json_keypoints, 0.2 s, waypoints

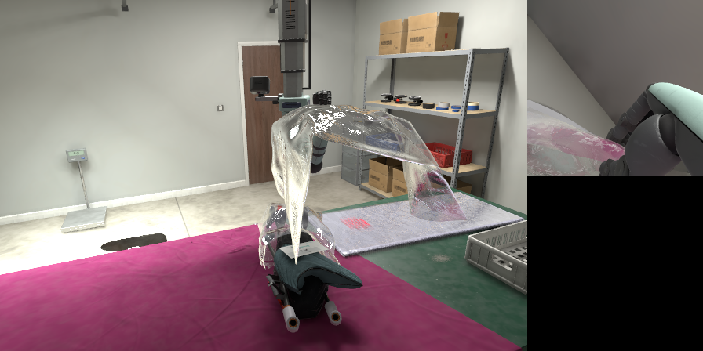R -253 687 811, -15 97 -17, -3 17 99, 9, tips 12 25 124, 21 48 125, 5 49 127, -11 51 121, -36 85 110. Base. Camera -352 2074 967, 25 -92 -31, -97 -25 -4
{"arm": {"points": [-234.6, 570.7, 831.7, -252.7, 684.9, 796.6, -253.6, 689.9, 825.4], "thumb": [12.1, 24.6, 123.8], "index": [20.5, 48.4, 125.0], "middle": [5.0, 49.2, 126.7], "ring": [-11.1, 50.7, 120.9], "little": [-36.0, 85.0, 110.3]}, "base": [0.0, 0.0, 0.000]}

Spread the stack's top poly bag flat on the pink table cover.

{"arm": {"points": [-234.7, 570.8, 831.6, -252.7, 685.9, 801.3, -253.2, 689.3, 821.6], "thumb": [18.8, 60.7, 110.2], "index": [18.7, 28.8, 115.6], "middle": [5.0, 36.7, 119.6], "ring": [-11.0, 47.8, 119.7], "little": [-36.7, 86.7, 109.3]}, "base": [35.5, 55.5, -0.036]}
